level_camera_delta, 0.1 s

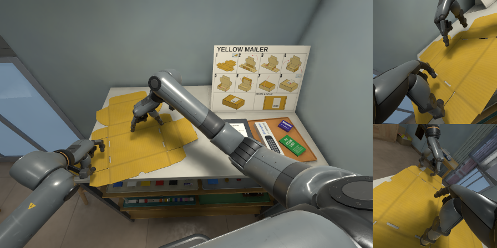R -163 521 430, -4 100 -2, -97 -4 -24, 71, tips 17 -12 122, 29 105 123, 6 44 75, -13 40 67. L -328 542 285, 1 100 10, 0 10 -100, 38, tips 17 -9 116, 27 -84 118, 6 -44 75, -13 -40 67. Base. Head -17 50. Camera 592, 0 77 64, 100 0 0

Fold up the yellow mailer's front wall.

R486504487501500499501t500501500i500500500m500500500r500500500 L543504480511489500501t500500499i501499499m500500500r500500500 E500500
